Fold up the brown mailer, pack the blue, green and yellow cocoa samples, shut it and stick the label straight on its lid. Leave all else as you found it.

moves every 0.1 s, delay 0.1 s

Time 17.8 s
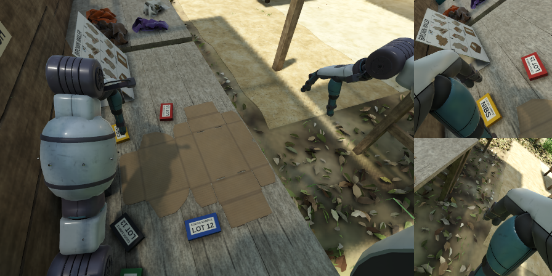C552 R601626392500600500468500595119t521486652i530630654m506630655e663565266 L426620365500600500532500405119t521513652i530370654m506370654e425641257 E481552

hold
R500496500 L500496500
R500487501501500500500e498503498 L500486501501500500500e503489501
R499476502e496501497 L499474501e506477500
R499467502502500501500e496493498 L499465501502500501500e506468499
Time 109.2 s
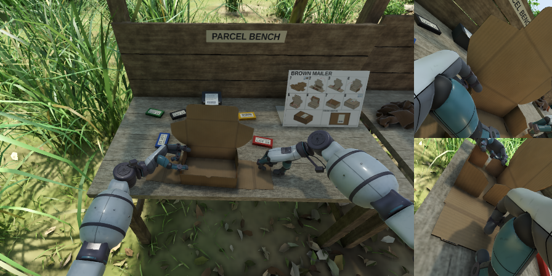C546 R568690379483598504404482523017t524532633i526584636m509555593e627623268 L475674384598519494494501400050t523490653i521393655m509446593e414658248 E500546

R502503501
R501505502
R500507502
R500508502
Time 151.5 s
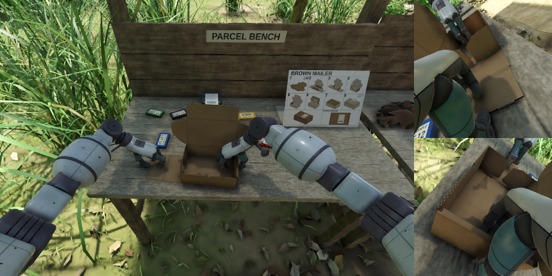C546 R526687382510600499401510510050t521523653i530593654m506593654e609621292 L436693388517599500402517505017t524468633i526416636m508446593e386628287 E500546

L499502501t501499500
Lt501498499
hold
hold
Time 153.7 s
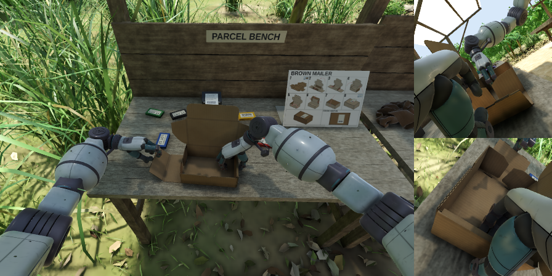C546 R526687382510600499401510510050t521523653i529593654m506593654e609621292 L442678387570571495429570505011t524462629i526416636m508446593e396631291 E500546

L517503500499500495500
L520505499t501505505
Ri500515501 L520501499500501501500t501507506
L516489500500501503500t500506504e494504491
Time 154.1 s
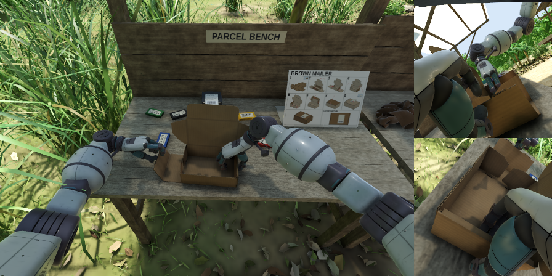C546 R526687382510600499401510510050t521523653i529593654m506593654e609621292 L449678387574567495433574504012t525463632i526416636m508446593e400634290 E500546

L514476501500500506500t500505504e488501489
L517473499500500507500t499506503
L523473499501500508500
L528477499501500509500t499501500
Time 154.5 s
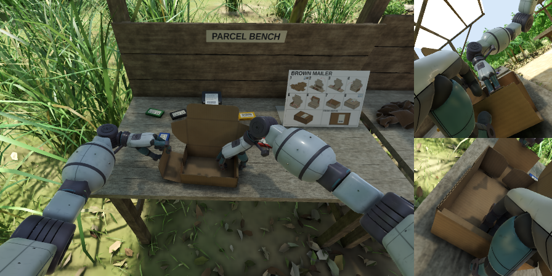C546 R527687383510600499401510510050t521523653i530593654m506593654e609621292 L456668386568573495427568505020t525470636i526416636m508446593e395634286 E500546

Ri500514502 L535480499500500510500
L539483498500500510500t500498498
L542489497500500511500t500497498
L542495497501500511500t500497498
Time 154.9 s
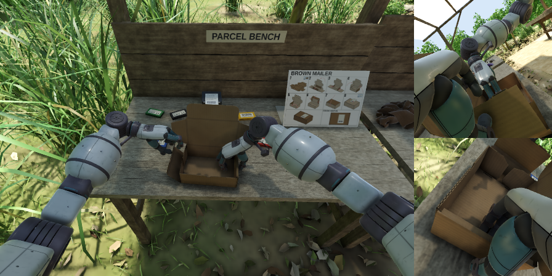C546 R526687383510600499401510510050t521523653i530593655m506593654e609621293 L469661385556583495417556506020t524471635i526416636m508446593e396634286 E500546

L541501498501500510500t500496498
Ri499515500 L539506498501500508500t500497498
L534513499500499505500t500497498e511503504
L527519499500500503500
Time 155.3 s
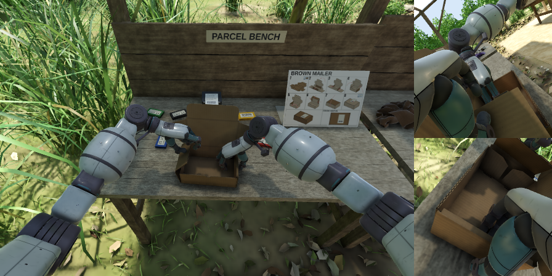C546 R526687383509600499401510510050t521523653i530593655m506593654e608621293 L485661383544590497410544507017t524468633i526416636m508446593e400635288 E500546

L518524500500500504500
L512524500500500505500
L506516501500499504500t500500501
L501507501t500501501
